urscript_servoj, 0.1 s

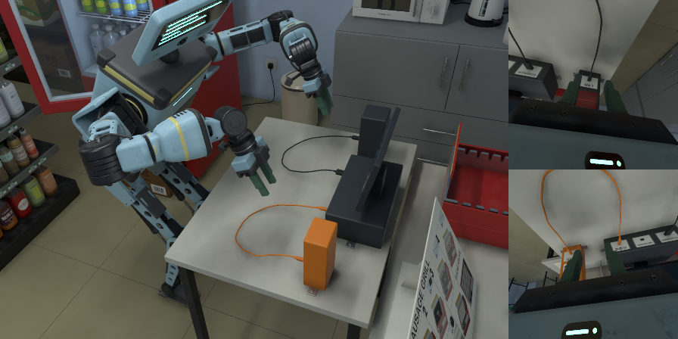R joints 152 53 -109 107 -92 74 -126, 575 -275 168, 44 1 -90, -1 100 0, 42. L joints 133 38 -90 99 -101 84 -118, 604 175 145, 42 0 -91, 1 100 0, 42. Torso joints 356. Base. Camera 953 -1097 979, -35 69 -64, 91 40 -6
servoj([2.6464, 0.9206, -1.9068, 1.8754, -1.5976, 1.2939, -2.2000]) # right
rq_move(158) # right
servoj([2.3188, 0.6565, -1.5660, 1.7325, -1.7642, 1.4706, -2.0638]) # left
rq_move(158) # left
set_torso([0.356])
set_base([0.000, 0.000, 0.0000])

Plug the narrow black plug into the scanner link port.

halt
